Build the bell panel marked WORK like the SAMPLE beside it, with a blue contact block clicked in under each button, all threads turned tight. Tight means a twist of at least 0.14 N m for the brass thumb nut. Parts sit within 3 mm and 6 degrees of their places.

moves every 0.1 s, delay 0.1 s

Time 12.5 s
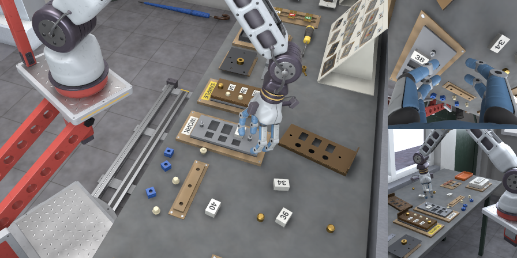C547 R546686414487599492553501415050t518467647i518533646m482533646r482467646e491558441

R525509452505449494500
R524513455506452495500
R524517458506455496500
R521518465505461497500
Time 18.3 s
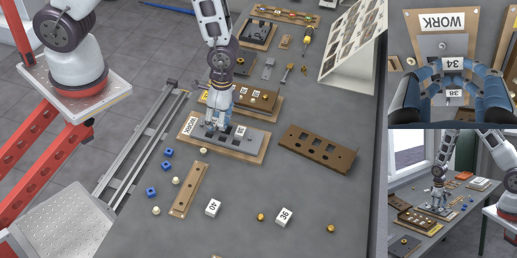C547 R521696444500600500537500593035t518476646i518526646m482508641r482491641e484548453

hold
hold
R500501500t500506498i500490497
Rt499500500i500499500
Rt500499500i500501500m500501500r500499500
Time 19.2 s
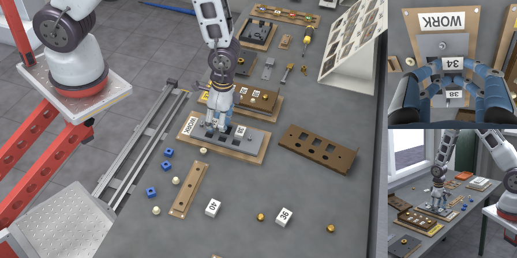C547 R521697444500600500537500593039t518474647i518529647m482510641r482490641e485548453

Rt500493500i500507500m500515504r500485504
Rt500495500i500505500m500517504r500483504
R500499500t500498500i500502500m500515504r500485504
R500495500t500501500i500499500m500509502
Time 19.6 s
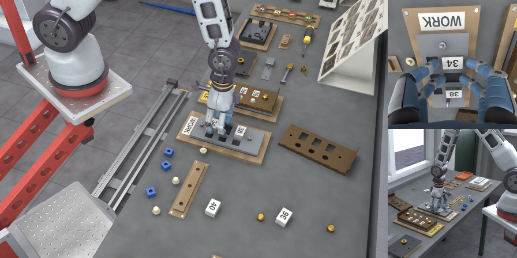C547 R521697444500600500537500593051t518468647i518534647m482526646r482474646e485548453

R501489498i500498500m500505501r500495501
R506483488499501499500
R512482474499503498500t500499500i500499500m500503500r500497500
R520486458498504496500t500498500i500501500m500503500r500497500
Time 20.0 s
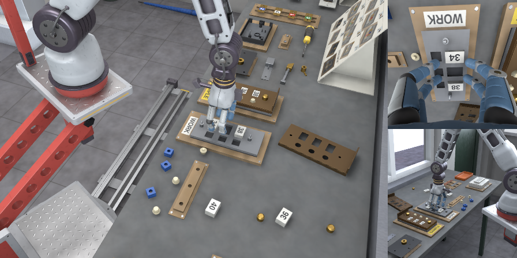C547 R523691439502600499539500592048t518468647i518533647m482531646r482469647e481545451

R526492448498505494500i500501500
R528497442497505494500
R528498440496506494500
R529499441496506494500
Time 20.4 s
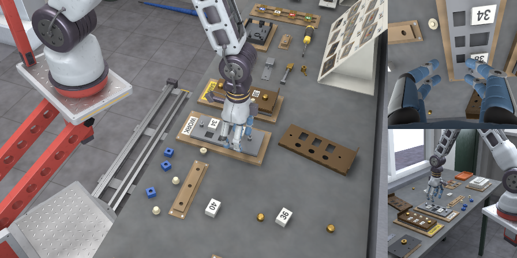C547 R535689417509599495546500589051t518467647i518533647m482533646r482467646e481548441

R529499441496506493500
R529500441496506494500
R529500441496506494500
R529502441496506494500
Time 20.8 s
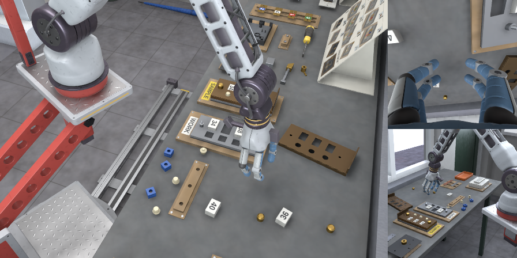C547 R548688393517598490553500585051t518467647i518533647m482533646r482467646e484556430

R528505442495506494500
R526510446495505494500
R523513453496504495500
R515511469497503496500
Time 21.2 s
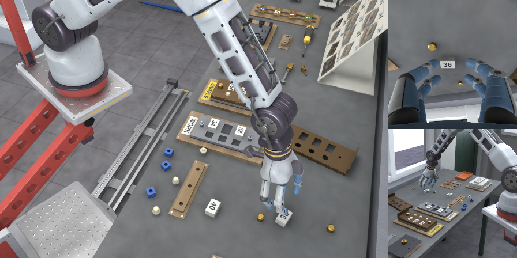C547 R559692371523596483559500581051t518467647i518533647m482533646r482467646e488567420

R508508486
R502504497
R501503500
hold
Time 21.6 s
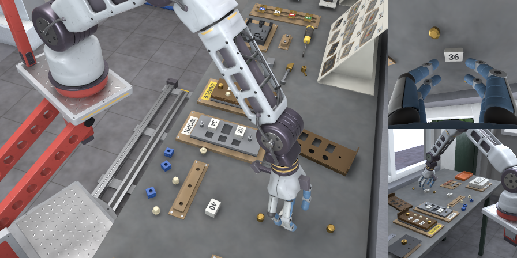C547 R561694367525595481560500580051t518467647i518533647m482533646r482467646e489570418

hold
R501504501
R502509501500501500500
R503513501
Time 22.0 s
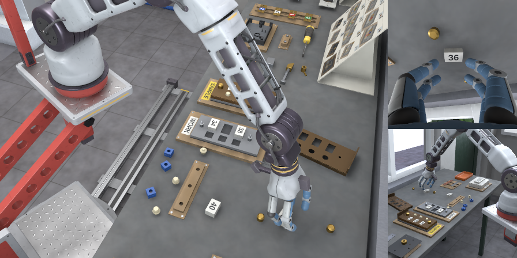C547 R562696367525595481560500580051t518467647i518533647m482533646r482467646e490571418

R502513501t500502500i500498500m500499500r500502500
R501511501t500505500i500495500m500495500r500505500
R500508500t500509500i500491500m500492500r500508500
Rt500510500i500489500m500489500r500510500
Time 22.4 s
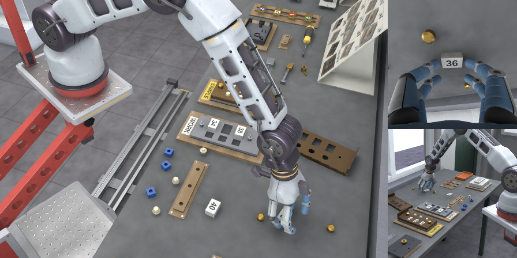C547 R562700367525595481561500579042t518472647i518529647m482529646r482471647e492574417

Rt500502500i500498500m500499500r500502500
Rt500504499i500493498m500495499r500505499
Rt500508497i500486496m500490497r500510497
Rt500512496i500482494m500485495r500515495
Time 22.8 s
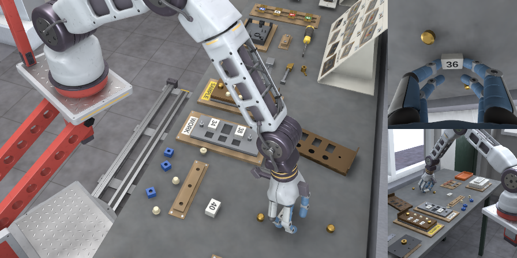C547 R562700367525595481561500579037t518474647i518527647m482524646r482477646e492575417

Ri500484495m500489496r500511496
Rt500514496i500481494m500492497r500509497
Rm500496499r500504499
R499499502500502500500
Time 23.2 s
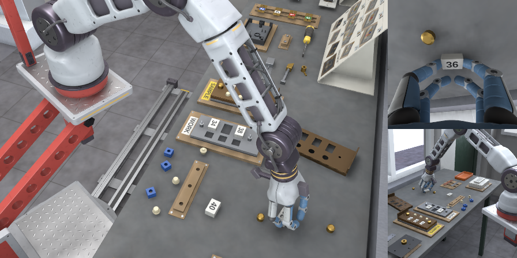C547 R562700367525595481561500579035t518475646i518526646m482510641r482491641e492575417

R495492509500511500500
R491484518501521500500
R488479524501528500500
R486479526500531500500
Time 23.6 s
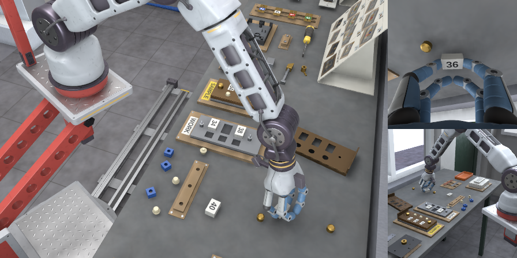C547 R559695373519595476578500562035t518475646i518526646m482509641r482492641e491568422

R486478527500532500500
R484480531501536500500
R481483536501542500500
R478488541501547501500
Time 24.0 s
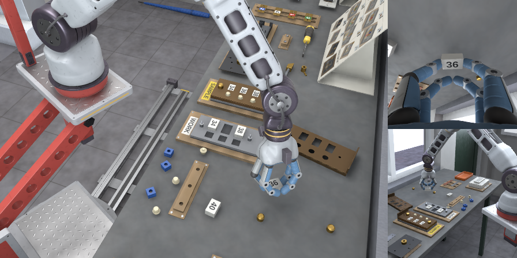C547 R551687385505595470599499516035t518475646i518526646m482509641r482492641e489560433

R476493545501551501500
R475498549501555500500
R475500552500556500500
R476501553501556500500
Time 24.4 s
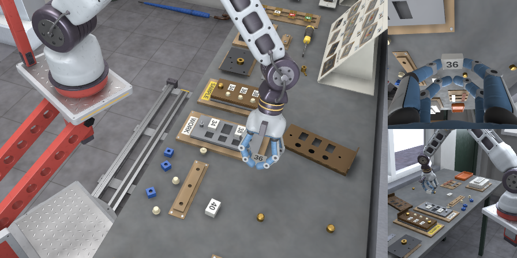C547 R540685405484595474583499445035t518475646i518526646m482509641r482492641e490557442

R476501553501556501500
R477502553501556500500
R478505554501556500500
R479509553501554500500
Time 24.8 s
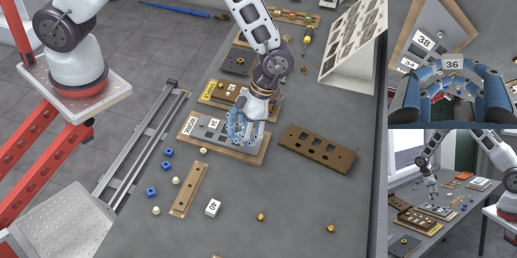C547 R531686424471595490530499405035t518475646i518526646m482509641r482492641e491555447

R482514549502550500500
R487515539501540500500
R493512523501525500500
R497508510501511500500
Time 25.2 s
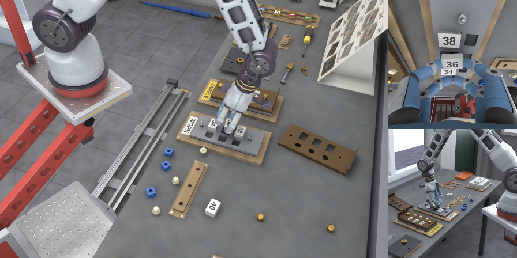C547 R524691443470595509468499405035t518475646i518526646m482509641r482492641e490554450

R499504502
R500502500
R501501499
hold
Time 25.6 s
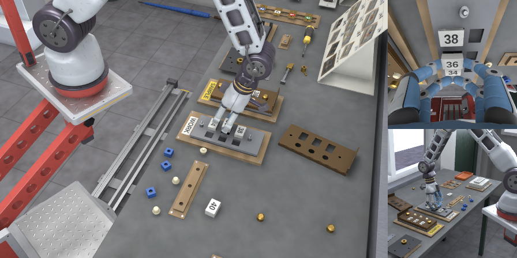C547 R523692444471595511463500407035t518475646i518526646m482509641r482492641e491555450

hold
R500500500
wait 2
R501501501499501505500
R501502501498501510500
R501504501499501509500
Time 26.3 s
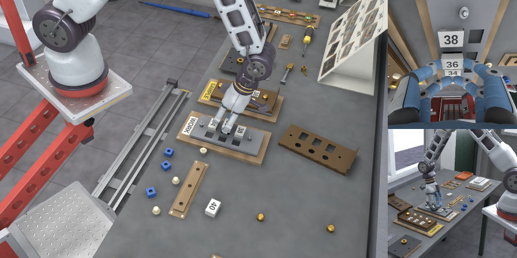C547 R524693444467594511463498407035t518475646i518526646m482509641r482492641e494557450

R500504500
R502503500
R503501501500500499500
R501501501500500496500
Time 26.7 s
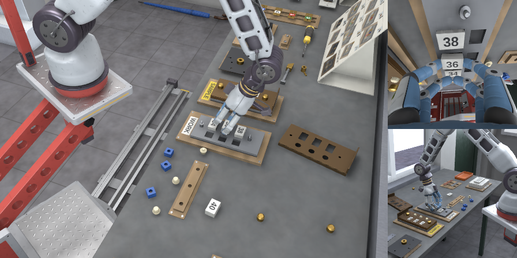C547 R524694444462592510462495407035t518475646i518526646m482509641r482492641e495559450

R499502500501500493500
R498502500501500493500
R498502499501500494500
R498502499
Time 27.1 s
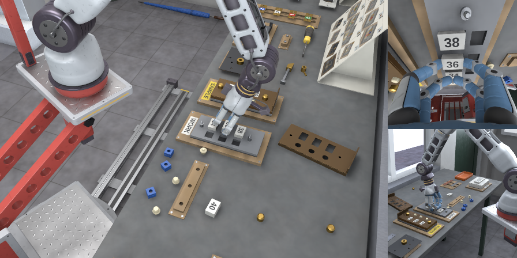C547 R524695444468594511462498407035t518476646i518526646m482509641r482492641e493557450

hold
hold
hold
R500501500t500507498i500490498
Rt499500500i500499500
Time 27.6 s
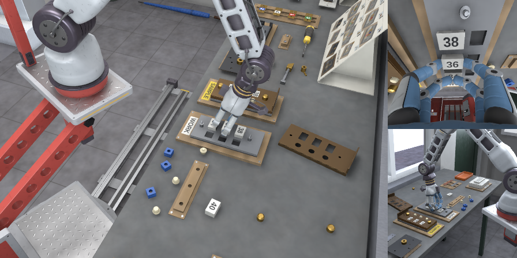C547 R523695444471595512462500407035t518476647i518526647m482509641r482492641e493557449

Rt500499500i500501500m500501500r500499500
hold
R500501500t500500499i500502500m500502500r500498500
Rm500502500r500498500
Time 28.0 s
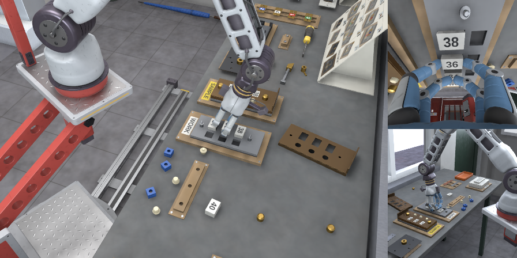C547 R523695444471595512462500407038t518473647i518527646m482509641r482491641e493557449

Rt500496500i500506500m500506501r500494501
Rt501493500i500510500m500516503r500484503
Ri500510500m500517504r500483504
R499499500500499500500t500503500i500499501m500508504r500491504
